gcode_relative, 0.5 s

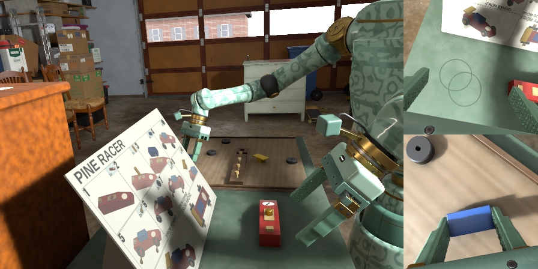R 613 -414 761, 38 13 -92, 32 -95 0, 54. L 644 251 897, 56 -36 -75, -55 -84 0, 110. Base. Camera 939 604 1175, -34 -89 -30, -93 37 -6

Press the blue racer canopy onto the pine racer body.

T1 G91 G1 X-4.4 Y34.7 Z44.8 A0.1 B0.5 C-4.8 S44.2
